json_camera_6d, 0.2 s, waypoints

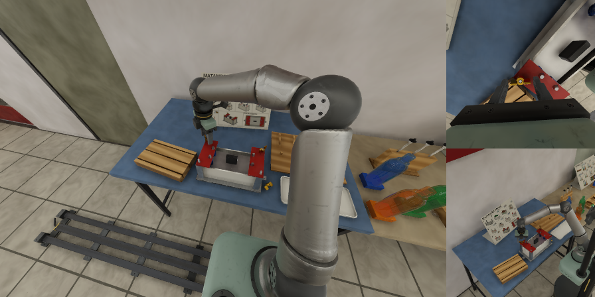R -73 -50 664, 0 65 76, 53 65 -55, 54. Base. Head 12 50. Camera 1448, 0 -65 -76
{"arm": {"position": [-0.073, -0.050, 0.664], "rotation": [0.850, -0.402, 0.341, 0.527, 0.649, -0.549], "gripper": 0.054}, "base": [0.000, 0.000, 0.000], "head": [0.217, 0.865]}

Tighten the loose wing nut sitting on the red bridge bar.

{"arm": {"position": [-0.061, -0.056, 0.669], "rotation": [0.857, -0.393, 0.332, 0.515, 0.654, -0.555], "gripper": 0.054}, "base": [0.000, 0.000, 0.000], "head": [0.209, 0.865]}
